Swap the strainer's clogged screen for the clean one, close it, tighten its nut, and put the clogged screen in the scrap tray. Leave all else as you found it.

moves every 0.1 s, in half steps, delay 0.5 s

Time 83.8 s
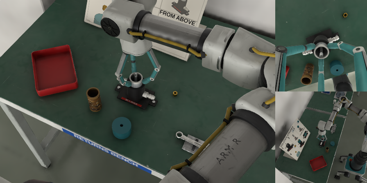C556 R499694392500600500520500402037t500476699i522513700m478513699e560608324

hold
R497488500
R496468499
R496444493
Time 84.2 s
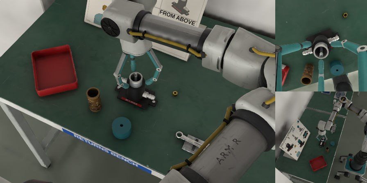C556 R499694392500600500520500402066t500460699i534520699m466520699e560608324

R491422480
R483426454
R471450420e520466464
R462484392e526476458
R456512378
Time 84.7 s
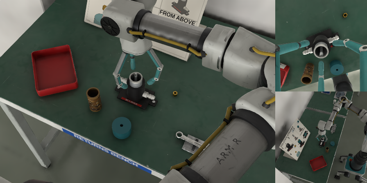C556 R499692392499600500520500402069t500459699i535521699m465521699e560608324

R459534383
R465552400
R473564427
R479568449
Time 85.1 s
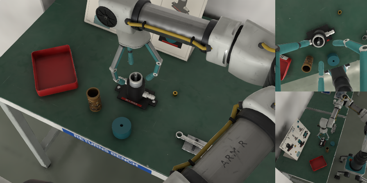C556 R496681384500600500520500402069t500459699i535521699m465521699e563601319

R487562471
R493552485e503528503
R496538493
hold
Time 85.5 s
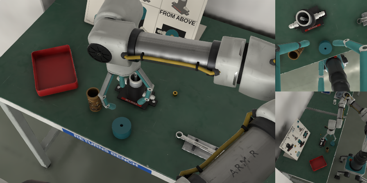C556 R491687366500600500520501402069t500459699i535521699m465521699e566603315

hold
hold
hold
R497518500
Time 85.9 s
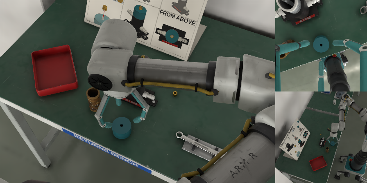C556 R489697361500600500519500402069t500459699i535521699m465521699e567608316

R496536499
R496552499
R496556499
R497548500
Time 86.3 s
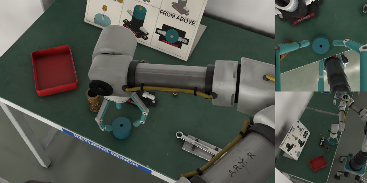C556 R489699361500600500520500402069t500459699i535521699m465521699e567609316

R496538499
R497520500
hold
R499502499
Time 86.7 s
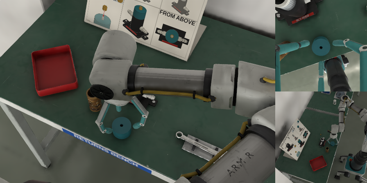C556 R489703361500600500520500402069t500459699i535521699m465521699e567612317

hold
hold
hold
Rt500504500i496497500m504497500
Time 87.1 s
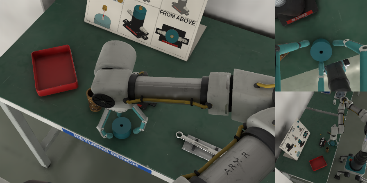C556 R488711361500600500520500402069t500459699i535521699m465521699e566617318

hold
Rt500504500i496497500
Rt500504500i496498500m504498500
Rt500504500i496498500m504498500
Rt500504500i496498500m504498500
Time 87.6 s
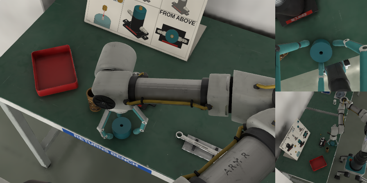C556 R489711361500600500520500402069t500459699i535521699m465521699e567617318

Rt500504500i496497500m504498500
Rt500504500i499500500m500501500
Rt500503500i495497499m505497499
Rt500508498i488493497m512493497
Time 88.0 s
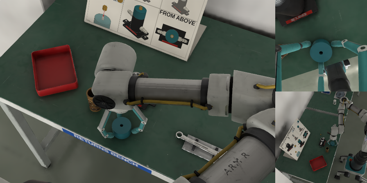C556 R489711361500600500520500402057t500464699i530517700m470517699e567617318

Rt500512497i481489495m519488495
Rt500513497
R497490500m517490495
R497476500
R497452500i482489495
R499430501
R500408511e500440489
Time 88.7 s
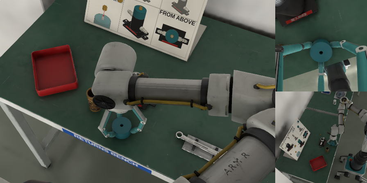C556 R489711361500600500520500402050t500468699i527516700m473515699e567617318

R506392525
R514386546
R520390566
R526406583
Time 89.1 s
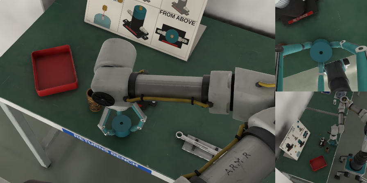C556 R489707361500600500520500402050t500468699i527516700m473515699e567615317

R529428597
R530450601e476482525
R532472597
R526494583
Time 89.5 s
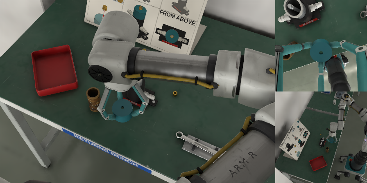C556 R490690366500600500519500402050t500468699i527516700m473515699e566605316

R520516560
R512528539
R506532520
R499524507
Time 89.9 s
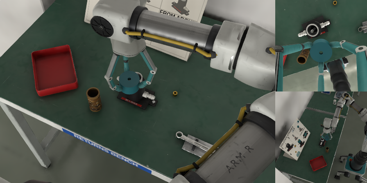C556 R495679381499600499520500402050t500468699i527516700m473515699e563600319

hold
R496504499
hold
hold
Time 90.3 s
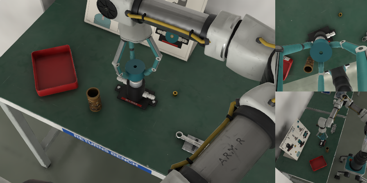C556 R499681391499600499520499402050t500468699i527516700m473515699e560602323

R499504499
R499508499m518491495
R497512497
R496514499
R496516499
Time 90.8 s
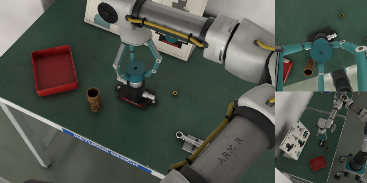C556 R499684392500600500520500402050t500468699i527516700m473515699e560604324

R497516500
R499518499
R499518499
R496518499
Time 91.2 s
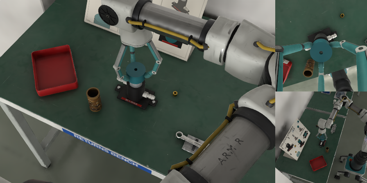C556 R499686392500600500520500402050t500468699i527516700m473516699e560604324

R496516499e500502500
R496512499e501500499
R497508500e500500500
R499506499e503508500
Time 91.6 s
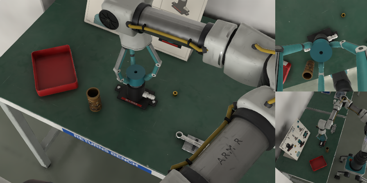C556 R499689392500600500520500402050t500468699i527516700m473516699e560606324

hold
hold
hold
hold
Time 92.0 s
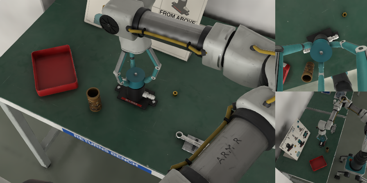C556 R499692392500600500520500402050t500468699i527516700m473516699e560607324

Rt500506499i491495498m508495498
Rt500499500i500500501m500500501
Ri501500500m499501500
Rt500499500i501501500m499501500
Rt500498500i501501499m499501499
Rt500497500i502501500m498501500
Rt500495500i505503500m496502500
Ri504502500m496502500
hold
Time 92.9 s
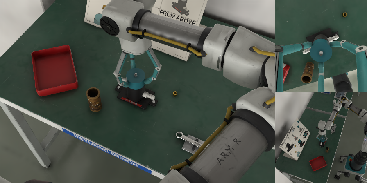C556 R499692392500600500520500402055t500466699i529517700m471517699e560607324

hold
R497486500
R497466500
R507444498
R524430498
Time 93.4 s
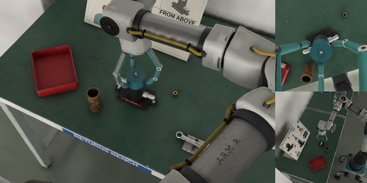C556 R499692392500600500520500402063t500462699i533519700m468519699e560608324

R555440500500504500500e522474466
R591466501500510500500e534488453
R615502502500516500500
R623534502500520500500
